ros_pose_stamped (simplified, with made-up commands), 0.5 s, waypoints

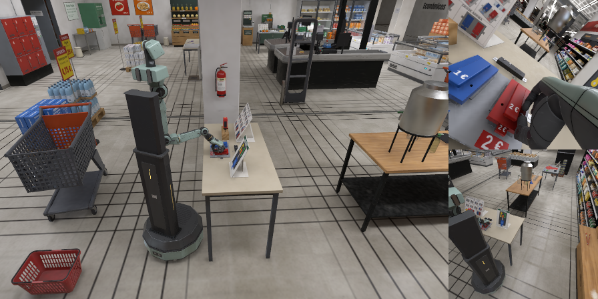R 376 -341 900, 0 0 -100, 37 -93 0, 5, tips 22 39 129, 24 73 131, 8 53 88, -13 48 79. Base. Camera -1429 -1126 2133, 79 32 -52, 37 -93 0
pose: {position: {x: 0.3763, y: -0.3406, z: 0.8999}, orientation: {x: -0.982, y: -0.188, z: -0.001, w: 0.001}}
gripper: {position: 0.0046}
thumb: {thumb_x: 0.0222, thumb_y: 0.0390, thumb_z: 0.1286}
index: {index_x: 0.0238, index_y: 0.0729, index_z: 0.1310}
middle: {middle_x: 0.0084, middle_y: 0.0525, middle_z: 0.0881}
ring: {ring_x: -0.0133, ring_y: 0.0484, ring_z: 0.0788}
base: {forward: 0.0000, left: 0.0000, turn_left: 0.000}

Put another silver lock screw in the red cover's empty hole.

pose: {position: {x: 0.3763, y: -0.3406, z: 0.9115}, orientation: {x: -0.982, y: -0.189, z: 0.001, w: -0.003}}
gripper: {position: 0.0050}
thumb: {thumb_x: 0.0223, thumb_y: 0.0391, thumb_z: 0.1285}
index: {index_x: 0.0238, index_y: 0.0728, index_z: 0.1309}
middle: {middle_x: 0.0074, middle_y: 0.0521, middle_z: 0.0890}
ring: {ring_x: -0.0133, ring_y: 0.0485, ring_z: 0.0789}
base: {forward: 0.0001, left: 0.0000, turn_left: 0.001}
